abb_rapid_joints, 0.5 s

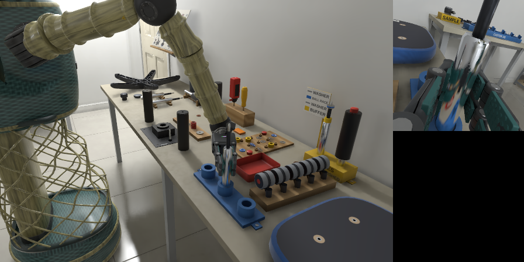R joints 115 42 5 94 73 96 158, 588 -745 113, -38 -91 -17, -92 38 1, 26. Torso joints 602. Base. Camera 225 -1370 561, 35 84 -42, 92 -39 0
MoveAbsJ [115.2,41.5,5.3,93.6,73.3,96.3,158.4], vmax, fine, tool0;
g_MoveTo 26.4;
Set_torso [602.5];
Set_base [0.0,0.0,0.0];

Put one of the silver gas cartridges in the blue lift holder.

MoveAbsJ [113.6,41.4,5.8,92.6,73.3,95.8,158.7], vmax, fine, tool0;
g_MoveTo 0.2;
